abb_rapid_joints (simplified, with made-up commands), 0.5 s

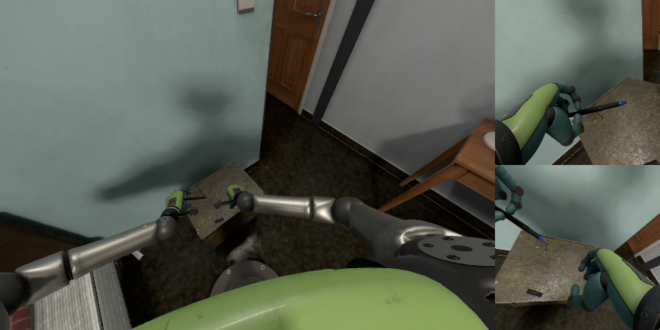R joints 29 25 -75 90 -1 -53 85, 471 -19 188, 3 23 -97, 100 0 3, 17, tips 17 24 106, 17 69 107, 6 43 74, -10 40 66, -21 39 60. L joints 41 45 -93 98 -23 -49 119, 505 166 226, 31 -22 -92, -95 -12 -29, 0, tips 16 -37 107, 24 -56 108, 6 -45 62, -10 -43 56, -22 -42 51. Camera 121 -19 949, 57 -15 -81, -25 -97 0
T_ROB_R: MoveAbsJ [29.0,25.3,-75.0,89.8,-1.4,-52.6,84.8], v10, fine, tool0;
T_ROB_R: g_MoveTo 17.0;
T_ROB_R: Set_thumb [17.1,24.5,106.2];
T_ROB_R: Set_index [17.0,69.4,107.4];
T_ROB_R: Set_middle [6.2,43.5,73.7];
T_ROB_R: Set_ring [-9.8,40.2,66.3];
T_ROB_R: Set_little [-21.5,38.8,59.9];
T_ROB_L: MoveAbsJ [40.5,45.3,-93.2,97.8,-23.2,-49.2,119.3], v10, fine, tool0;
T_ROB_L: g_MoveTo 0.0;
T_ROB_L: Set_thumb [16.4,-36.8,107.0];
T_ROB_L: Set_index [24.2,-55.8,108.2];
T_ROB_L: Set_middle [6.4,-44.8,62.2];
T_ROB_L: Set_ring [-9.8,-42.9,55.6];
T_ROB_L: Set_little [-21.9,-41.9,50.9];

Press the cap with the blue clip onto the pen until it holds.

T_ROB_R: MoveAbsJ [22.3,7.7,-71.8,57.7,-10.6,-37.2,99.3], v300, fine, tool0;
T_ROB_R: g_MoveTo 17.2;
T_ROB_R: Set_thumb [17.0,24.1,106.6];
T_ROB_R: Set_index [16.6,69.4,107.3];
T_ROB_R: Set_middle [6.2,43.5,73.4];
T_ROB_R: Set_ring [-9.8,40.2,66.4];
T_ROB_R: Set_little [-21.3,38.8,59.9];
T_ROB_L: MoveAbsJ [38.4,44.3,-93.2,93.9,-30.6,-48.2,122.4], v40, fine, tool0;
T_ROB_L: g_MoveTo 0.5;
T_ROB_L: Set_thumb [19.2,-44.9,101.8];
T_ROB_L: Set_index [19.6,-49.9,104.3];
T_ROB_L: Set_middle [6.4,-44.8,62.6];
T_ROB_L: Set_ring [-9.9,-43.0,55.3];
T_ROB_L: Set_little [-21.6,-41.9,51.0];
